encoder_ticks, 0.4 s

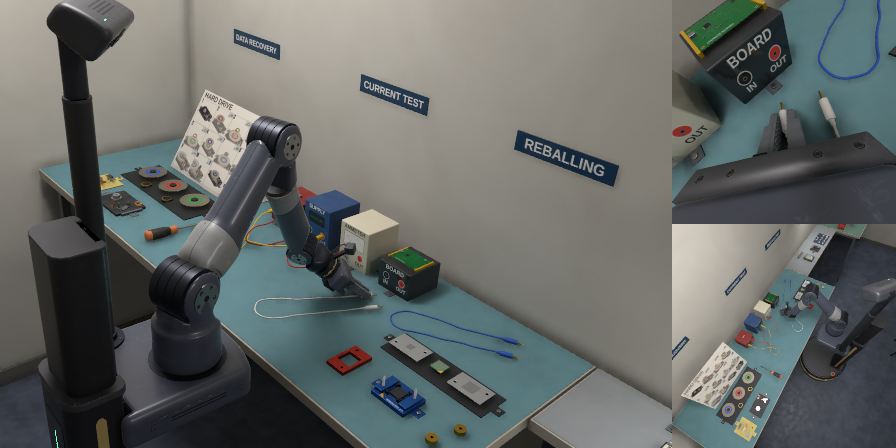R joints -15 54 100 -111 36 -32, 594 23 15, 67 -38 -64, -49 -87 0, 11. Torso joints 529. Base. Camera -516 -1078 1018, 59 66 -46, 76 -64 6
1872,2662,3183,785,2453,1680,11,529,0,0,2048

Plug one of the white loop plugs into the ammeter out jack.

1872,2629,3191,814,2441,1641,0,528,0,0,2048
